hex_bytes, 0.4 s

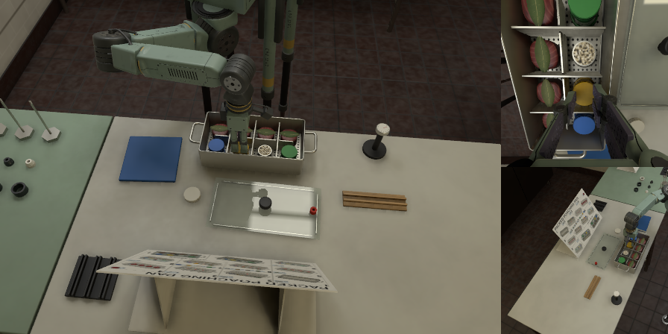R -26 853 681, 0 100 0, -11 0 -99, 28. Base. Camera 933, 0 82 57, 100 0 0

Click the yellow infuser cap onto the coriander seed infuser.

800809836800800800C47800800800
